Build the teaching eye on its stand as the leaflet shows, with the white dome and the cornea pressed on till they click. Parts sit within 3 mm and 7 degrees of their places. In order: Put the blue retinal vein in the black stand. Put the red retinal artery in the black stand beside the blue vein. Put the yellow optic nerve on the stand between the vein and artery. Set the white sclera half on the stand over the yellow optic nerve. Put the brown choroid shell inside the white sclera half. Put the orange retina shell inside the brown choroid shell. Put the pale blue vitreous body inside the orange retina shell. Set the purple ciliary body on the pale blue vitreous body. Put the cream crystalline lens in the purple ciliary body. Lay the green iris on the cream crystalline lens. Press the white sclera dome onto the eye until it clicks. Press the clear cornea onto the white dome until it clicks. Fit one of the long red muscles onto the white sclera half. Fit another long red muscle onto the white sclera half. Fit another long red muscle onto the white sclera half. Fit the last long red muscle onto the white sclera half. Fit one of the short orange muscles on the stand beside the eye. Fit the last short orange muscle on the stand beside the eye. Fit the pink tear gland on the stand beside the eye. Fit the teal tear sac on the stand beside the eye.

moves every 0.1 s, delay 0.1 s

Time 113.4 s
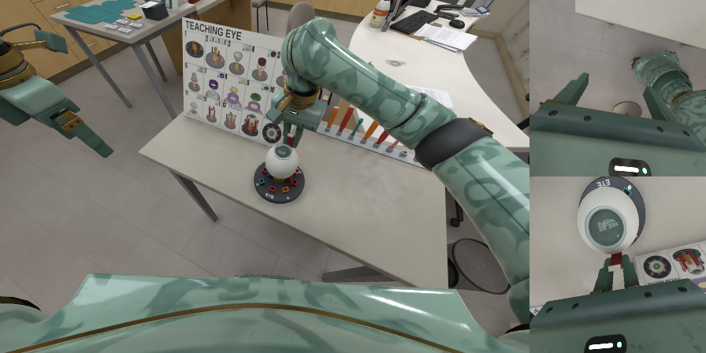C559 R517594327499600498410499544017e580561297 L413569305500600499589500455096e366528252

R500510500
R500512499
R500511499
R500508499
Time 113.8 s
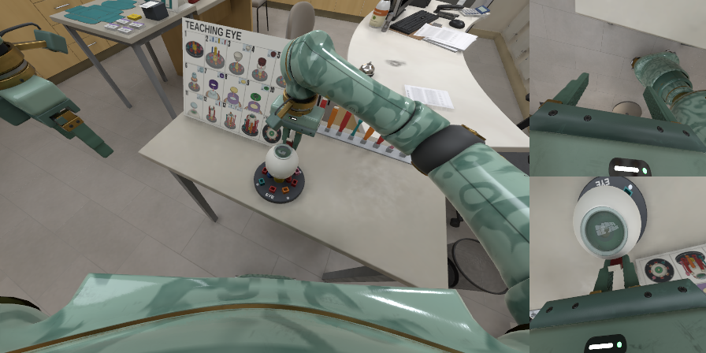C559 R517598327498600498410499544017e580564296 L413569305500600499589500455096e366528252

hold
hold
R500500500500500500510
R500500500500500500508
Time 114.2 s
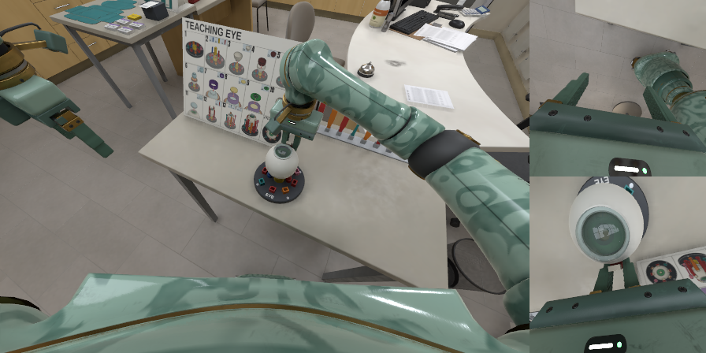C559 R517600327499600498410499544017e580566296 L413569305500600499589500455096e366528252

hold
R500500499
R500498499
R501490499
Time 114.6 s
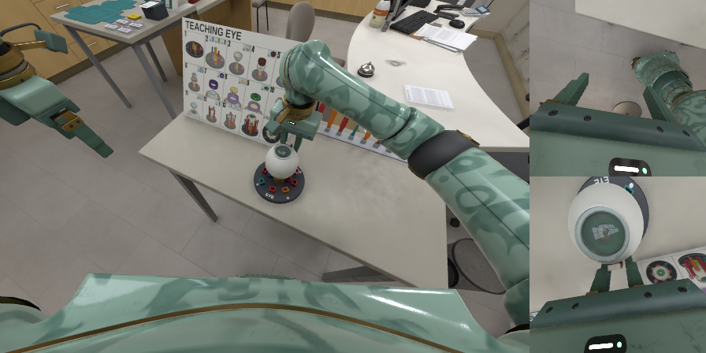C559 R517601326499600498410499544025e580566296 L413569305500600499589500455096e366528252

R500480500
R500472500e501479506
R501468500500501500500
R507474501500508500500
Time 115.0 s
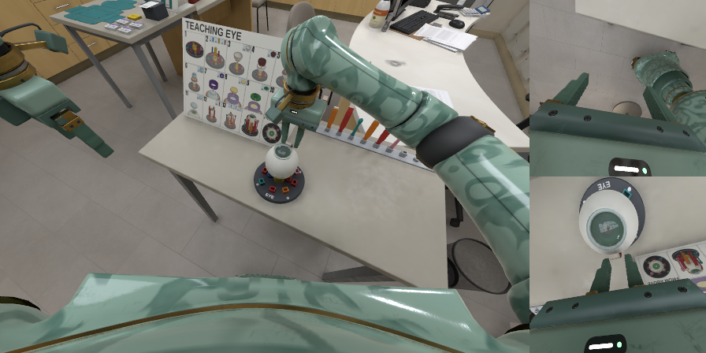C559 R517592327499600498410499544025e580560298 L413570305500600499589500455096e366528252

R515484503500517500500
R525492506500528500500
R533497508500538500500e528490492
R538498509500544500500e530491489
